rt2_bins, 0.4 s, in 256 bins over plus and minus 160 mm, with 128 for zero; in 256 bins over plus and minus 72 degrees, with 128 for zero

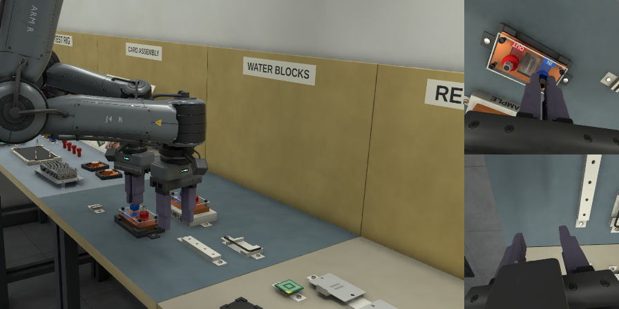R 245 -236 112, 0 0 -100, 99 14 0, 50. L 291 34 67, 0 -1 -100, -30 95 0, 10. Base. Camera -278 -1084 505, 59 76 -25, 79 -61 3

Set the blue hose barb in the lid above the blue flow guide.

0 128 128 128 128 128 128 118 127 126 127 128 128 39 255 128 128 128
